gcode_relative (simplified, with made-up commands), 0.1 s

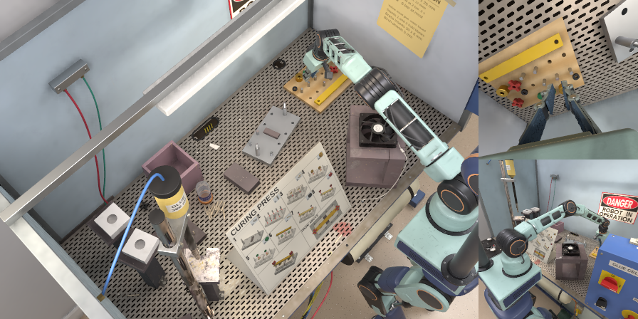R 754 -209 85, 31 -5 -95, 16 99 0, 19. Base. Camera -116 819 1746, 42 -30 -86, -70 -71 -9

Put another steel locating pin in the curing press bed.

G91 G1 X0.0 Y0.1 Z-8.5
